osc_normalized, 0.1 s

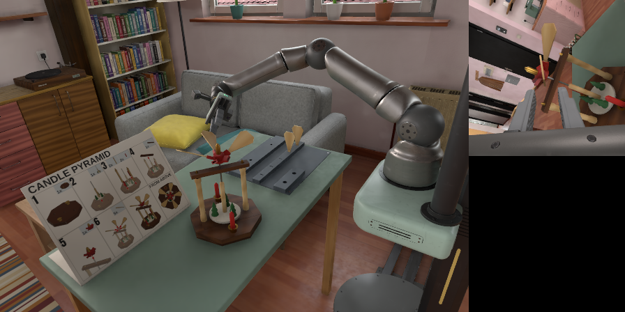R 550 272 240, -55 82 -17, 51 17 -84, 28. Base. Camera -89 950 642, 57 -67 -48, -79 -61 -7

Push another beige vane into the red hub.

[-0.024, -0.123, -0.047, -0.135, -0.018, -0.094, 0.49, 0.000, 0.000, 0.000]
